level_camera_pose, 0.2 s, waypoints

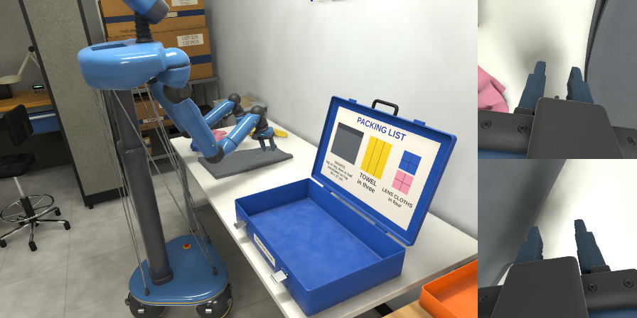R 111 731 1633, 24 96 12, 90 -18 -39, 42. L -16 731 1916, 21 96 17, -3 18 -98, 30. Base. Camera 850, -3 43 90, 100 7 0
R528683658524596512590482461042 L496683729521596517497518402030 B500500500

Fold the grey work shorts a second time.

R535681665520597512597482481039 L509680724519597512471517406030
